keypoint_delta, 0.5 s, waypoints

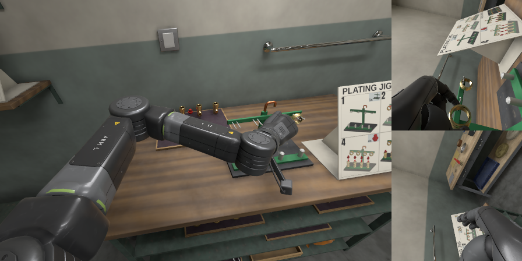R 412 -22 74, 16 -10 98, 90 43 -10, 96, tips 15 -12 123, 21 106 124, 4 106 125, -13 107 122, -28 104 102. L 224 340 403, 12 64 76, -86 45 -24, 23, tips 15 -21 124, 15 -71 125, 6 -45 62, -10 -43 56, -22 -41 51. Base. Head 33 32. Camera 1316, -4 61 79, 100 6 0

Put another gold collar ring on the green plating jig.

R501500500499500500499499500 L551510529515479515492497502t501487497i502513497m500500500r500500500l500500500 B500500500 E499500
